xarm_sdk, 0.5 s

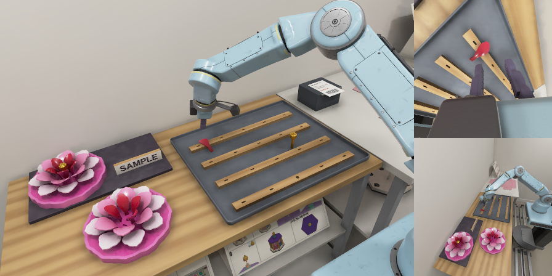R 685 203 109, 31 0 -95, 88 -39 29, 36. Base. Camera -26 505 615, 74 -32 -59, -45 -89 -8
arm.set_servo_cartesian([684.8, 203.5, 109.1, 163.0, -6.8, 68.3])
arm.set_gripper_position(419)
base.move(0.0, 0.0, 0.0)

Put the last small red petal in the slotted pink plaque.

arm.set_servo_cartesian([694.9, 207.0, 102.3, 170.9, -7.8, 47.3])
base.move(0.0, 0.1, 0.0)
